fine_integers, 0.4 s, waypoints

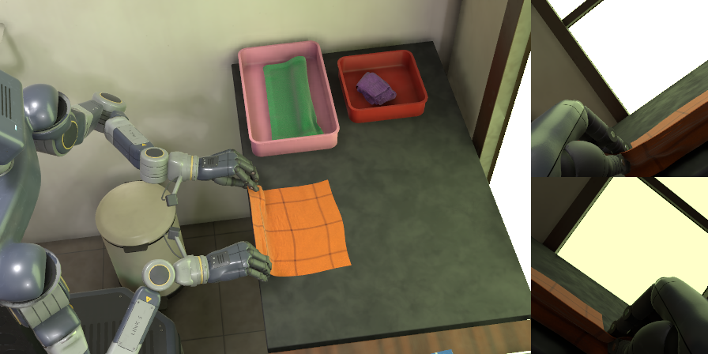R 518 -92 44, 68 9 -73, 73 5 68, 0, tips 13 44 124, 21 50 126, 2 50 126, -12 46 121, -27 49 109. L 517 129 44, 68 -9 -73, -73 6 -69, 0, tips 14 -48 124, 24 -53 127, 4 -51 126, -13 -47 122, -28 -49 109. Base. Camera 485 -957 1429, 4 62 -78, 99 -12 -5
51753,-9172,4365,17292,18762,7707,0,1297,4351,12410,2128,5020,12563,154,4951,12613,-1211,4640,12136,-2725,4901,10935,51725,12944,4409,-17136,18862,-7766,0,1370,-4790,12417,2359,-5301,12653,410,-5106,12567,-1284,-4717,12201,-2808,-4903,10942,0,0,0

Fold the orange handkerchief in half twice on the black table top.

55790,-9326,7419,19247,20569,5365,0,1937,7548,10721,1907,3139,11692,529,3945,12095,-1213,4653,12144,-2706,4951,10931,55394,13256,7436,-19112,20766,-5301,0,1957,-8125,10706,1830,-2989,11632,484,-4171,12060,-1282,-4794,12198,-2801,-4900,10942,52,-14,1
